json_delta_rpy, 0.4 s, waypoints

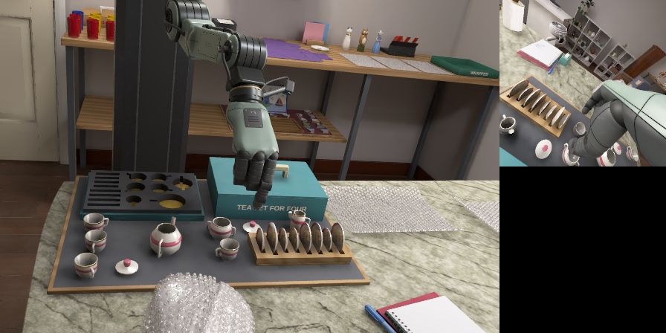R 714 72 135, -1 1 -100, 100 -9 -1, 39, tips 20 15 149, 19 95 150, 8 52 90, -14 48 80. Base. Camera 1435 -238 557, -84 34 -43, 31 94 14

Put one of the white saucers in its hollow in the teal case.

{"arm": {"position": {"x": 30.0, "y": 17.3, "z": -36.6}, "rotation": {"roll": 0.1, "pitch": -0.5, "yaw": -1.0}, "grip": 0.33, "thumb": {"thumb_x": 0.0, "thumb_y": 2.0, "thumb_z": 0.0}, "index": {"index_x": -0.3, "index_y": 0.2, "index_z": 0.0}, "middle": {"middle_x": 0.0, "middle_y": 0.3, "middle_z": 0.4}, "ring": {"ring_x": -0.2, "ring_y": 0.0, "ring_z": 0.2}}, "base": {"forward": 0.1, "left": 0.0, "turn_left": 0.0}}
